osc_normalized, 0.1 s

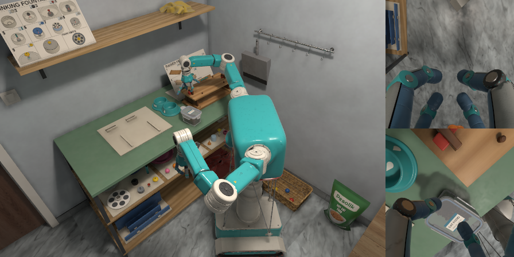R 382 -516 207, -4 -4 -100, -65 76 -1, 31, tips 0 -22 124, 96 0 108, 0 22 123, -96 0 109. L 368 273 239, 0 -1 -100, -100 -8 0, 29, tips 0 21 123, 21 0 123, 0 -21 123, -21 0 123. Base. Camera 261 1081 1167, 6 -77 -64, -100 -1 -7

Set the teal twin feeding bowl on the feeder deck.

[-0.006, 0.000, 0.002, 0.000, 0.000, 0.000, 0.50, 0.000, 0.000, 0.000, 0.000, 0.000, 0.000, 0.000, 0.000, 0.000, 0.000, 0.000, 0.000, -0.006, 0.000, 0.002, 0.000, 0.000, 0.000, 0.54, 0.000, 0.000, 0.000, 0.000, 0.000, 0.000, 0.000, 0.000, 0.000, 0.000, 0.000, 0.000, 0.050, 0.000, 0.000]
